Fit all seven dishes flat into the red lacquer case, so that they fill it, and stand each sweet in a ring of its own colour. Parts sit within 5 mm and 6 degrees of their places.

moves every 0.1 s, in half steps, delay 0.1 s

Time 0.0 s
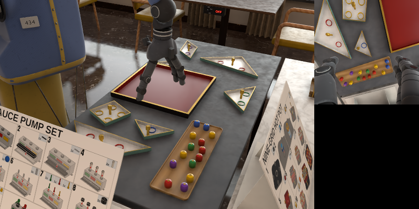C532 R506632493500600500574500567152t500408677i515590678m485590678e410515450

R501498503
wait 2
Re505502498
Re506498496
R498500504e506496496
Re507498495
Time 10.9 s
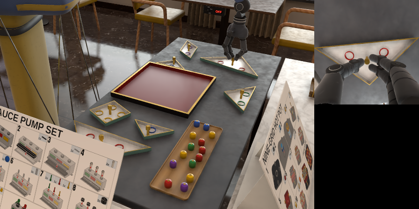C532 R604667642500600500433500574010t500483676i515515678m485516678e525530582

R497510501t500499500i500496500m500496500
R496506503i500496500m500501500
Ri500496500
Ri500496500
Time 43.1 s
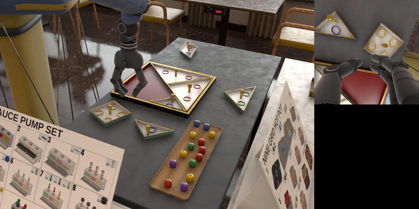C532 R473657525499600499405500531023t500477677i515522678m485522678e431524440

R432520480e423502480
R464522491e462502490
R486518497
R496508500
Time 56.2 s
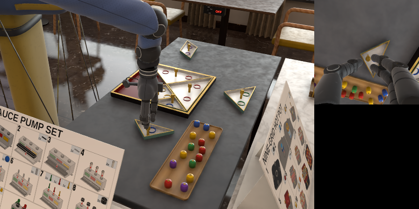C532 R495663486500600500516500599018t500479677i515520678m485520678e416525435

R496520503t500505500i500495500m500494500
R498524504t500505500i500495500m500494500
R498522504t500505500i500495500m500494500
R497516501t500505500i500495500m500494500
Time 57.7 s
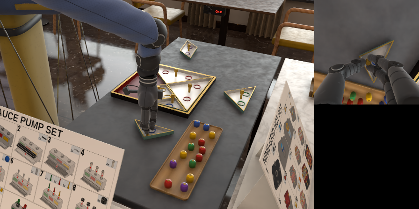C532 R495669486500600500516500599001t500487677i515511678m485510678e418527436

R499452502
R500434513501490498500
R504420533503474499500
R506430561504460500500e514482503
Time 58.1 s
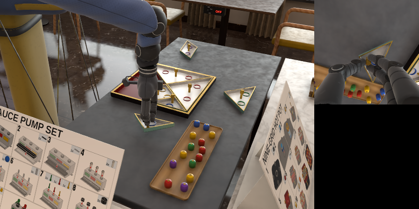C532 R495659488501600500511500599001t500487676i515512678m485510678e414525435

R513458591504452500500e548490510
R515484610504448500500e572498517
R515494614506446501500
R516494613506446501500
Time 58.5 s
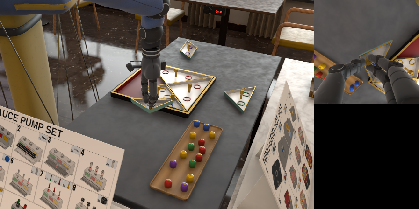C532 R498652507500600504476497597001t500487676i515512679m485510678e423523437

R514496616505446503500
R512498615507446504500
R514498616507446504500e597504543
R515496614505448503500
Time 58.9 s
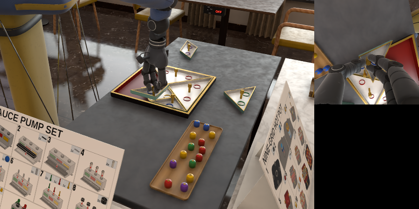C532 R501652531496600507440492580001t500487676i515512679m485510678e443525444

R517494615505448503500
R512498615506446505500
R515498614504446504500e604506574
R515498614504448504500e604504583
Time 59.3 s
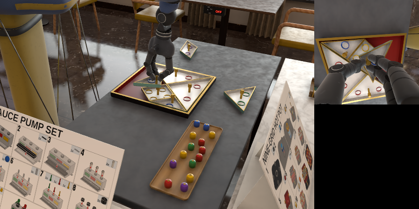C532 R505652555490599508414487550001t500487676i515512679m485510678e466526457

R515500614504450504500e601506590
R511512599503460504500
R509528578502478501500
R503536548502492501500
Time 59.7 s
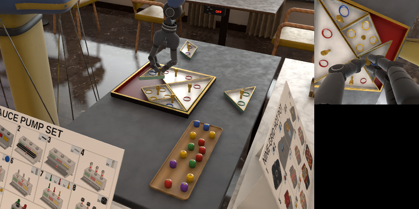C532 R508654577485599506403484520001t500487676i515512679m485510678e487528476

R499532520
R498522504
R498510499501500498500
R499504502
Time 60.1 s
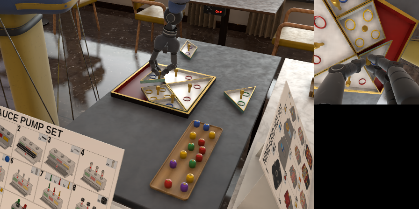C532 R508661580484599506403484518001t500487676i515512679m485510678e492533482

hold
hold
R499498502
hold
hold
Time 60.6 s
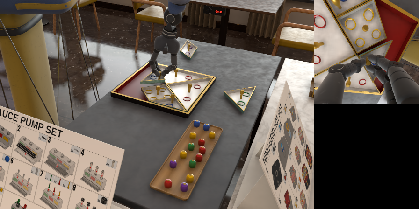C532 R508662581485599506403484518001t500487676i515512679m485510678e492534482

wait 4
R497498501
hold
hold
hold
R496498504498498499500
R495498506495496497500
R495500506495496497500
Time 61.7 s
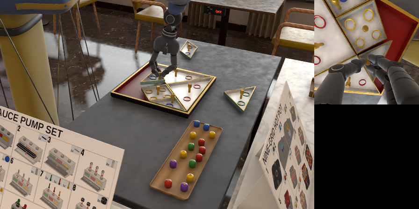C532 R508662580485599506403484518001t500487676i515512679m485510678e492534482

R496502504495496497500
R496506503
R496510503
R497512501
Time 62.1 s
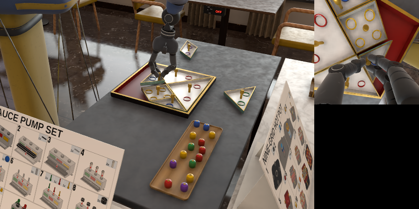C532 R508663581487599502402487515001t500487676i515512679m485510678e494534485

R499514502
R502512501e500504500
R504508500
R504504500
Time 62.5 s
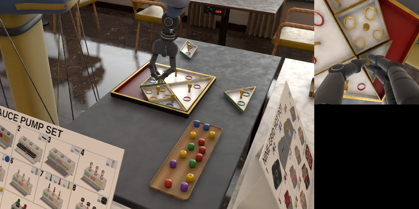C532 R508667581487599502402487515001t500487676i515512679m485510678e494536486

R503502499
R502502501
R502502501
hold
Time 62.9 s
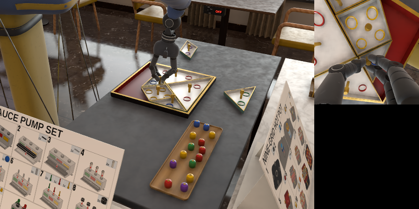C532 R509668581487599502402487515001t500488676i515512679m485510679e495536486

hold
R500500500499500497500
R503500499
hold
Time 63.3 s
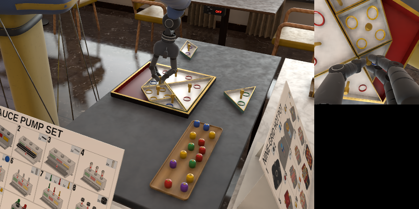C532 R509668581488599502402487515001t500488676i515513679m485510679e495536486

R503498499
hold
hold
hold
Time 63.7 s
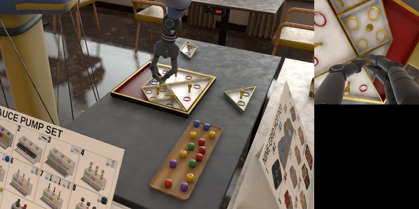C532 R509668580488599502402488515001t500488676i515513679m485510679e494536486

R499500502498500499500t500507497i500493497m500493497
Rt500501499i500499498m500499498
Rt500493500i500505499m500507499
Rt500491501i500507500m500509500
R497498501t500491501i500507500m500510500
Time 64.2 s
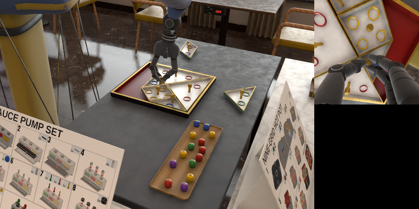C532 R509668580488599501402488515004t500487676i515514678m485512678e495536486

Ri500505500m500507500
Rt500498500i500502500m500503500
Rm500500501
Ri500499500m500499500
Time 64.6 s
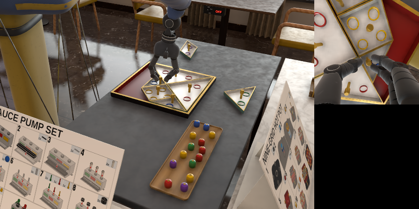C532 R509668580488599501402488515020t500478677i515520678m485521678e495536486

hold
Rm500499500
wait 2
R499482502t500498500i500502500m500502500
R499464506
R506448528t500499500
R516444553501498498500
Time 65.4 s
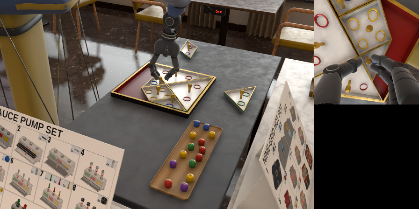C532 R510665580488599501402488515022t500477677i515521678m485522678e495534486

R530460584499494497500e551480568
R538482608499492497500e566492597
R544494620499492497500
R544498620500492496500
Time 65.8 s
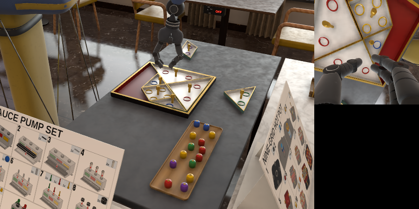C532 R515657596490599501401490512023t500476677i515522678m485522678e505531499

R541498616500490496500
R538498617500490496500
R540496618501490494500e541504612
R542498619501492494500e536500612
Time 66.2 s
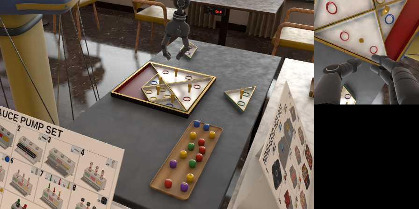C532 R525657620492600500401492506023t500476677i515522678m485522678e516533522

R544498620501492494500
R542498619501490494500
R541496616501490494500
R541498616501492494500
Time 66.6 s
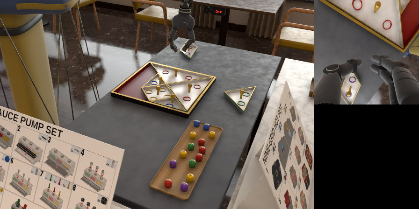C532 R535657645495600499400495499023t500476677i515522678m485522678e523533547

R542498619501492494500
R541498616501492494500e505498616
R539500611501492494500
R537502601501494494500
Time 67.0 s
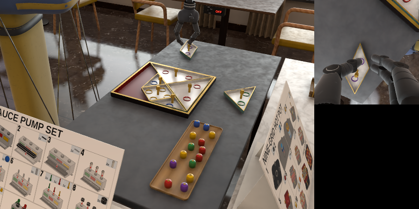C532 R544657670497600499400497493023t500476677i515522678m485522678e525534572

R527512576
R519518552
R511518528
R504512511
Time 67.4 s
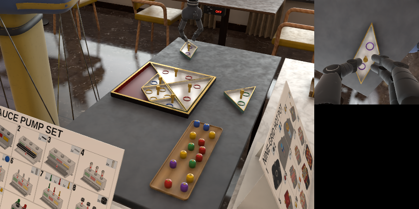C532 R550660687499600499401499490023t500476677i515522678m485522678e524535590

R500506500
R498502499
R497500501
hold
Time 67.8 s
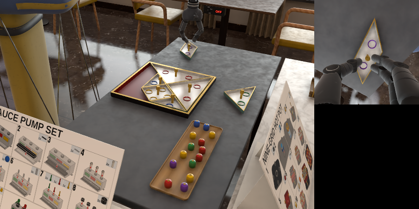C532 R551662688500600500401500490023t500476677i515522678m485522678e524537592

hold
hold
R497504501t500505500i500495500m500495500
R497512501
R497520501t500505500m500495500
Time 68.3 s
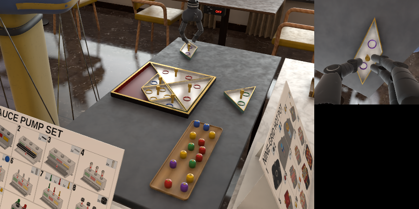C532 R551663688500600500401500490019t500479677i515520678m485520678e523537592

R497526501t500505500i500495500m500495500
R497526501t500505500i500495500m500495500
R497522501t500505500i500495500m500495500
R497514501t500499500i500495500m500494500
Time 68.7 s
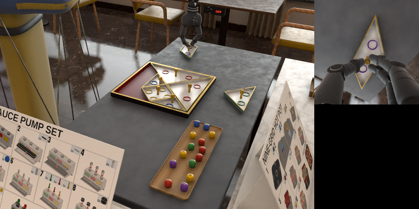C532 R551668688500600500401500490007t500485677i515514678m485514678e523541593

R497508501t500499500i500499500m500499500
R498502499t500505498i500498499m500498499
Rt500510497i500496498m500496498
Rt500512495i500494497m500494497
Rt500510496
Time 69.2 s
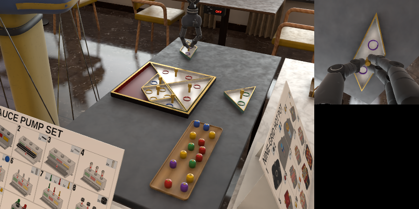C532 R551670688500600500401500490004t500486676i515512678m485512678e522542593

R497498501t500510496i500493497m500493497
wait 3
R497490501
R497478501
R499454502
R496434496
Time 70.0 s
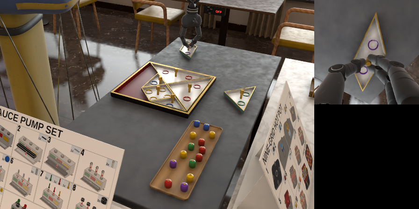C532 R551669688500600500401500490002t500487676i515512677m485512678e523541593

R480422472
R461424443501502503500e515432434
R443450416500504504500e512434417
R431476399500506504500e507462401
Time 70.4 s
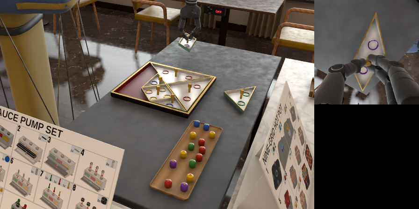C532 R547655682500600500400500491002t500487676i515512677m485512678e525531584

R424496391500506504500e500492386
R425498390500504504500e495502388
R425498390500504504500e489502386
R424498391499504506500e485504390
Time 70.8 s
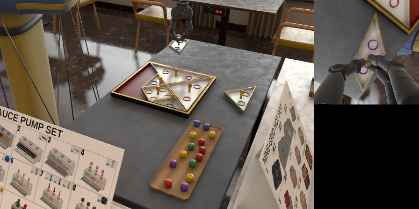C532 R532652661499600501400499494002t500487676i515512677m485512678e525525561

R423500393499504506500e481506395
R425498394500504504500e475502392
R426498392500506504500e471500392
R426498392498506504500
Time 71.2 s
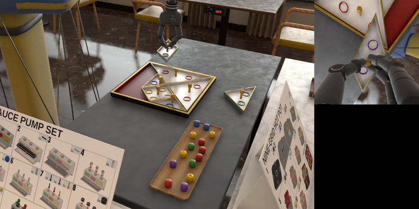C532 R516652637497600501400497497002t500487676i515512677m485512678e521525538

R425498394497504505500
R427498395499504506500
R431504401500504504500
R435514410e452510407
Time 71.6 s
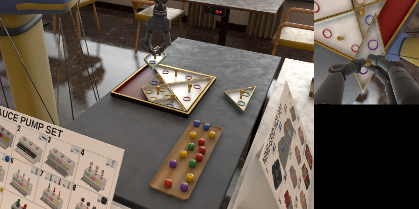C532 R501652615495600502400495501002t500487676i515512677m485512678e513526515

R454532439499502502500e466520443
R476542468e477530469
R491536491e490526488
R498520499
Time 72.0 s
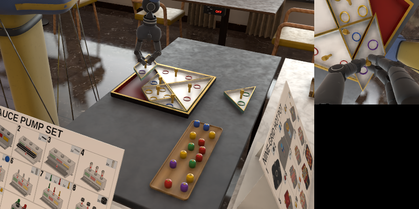C532 R491658600494600502400494502002t500487676i515512677m485512678e506530502

R499506502
R497500501
hold
hold
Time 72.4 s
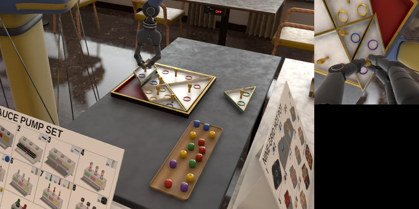C532 R491662600494600502400493502002t500487676i515512677m485512678e506532501

hold
R498500504499502497500
R496502504498504495500
R496502504496504494500
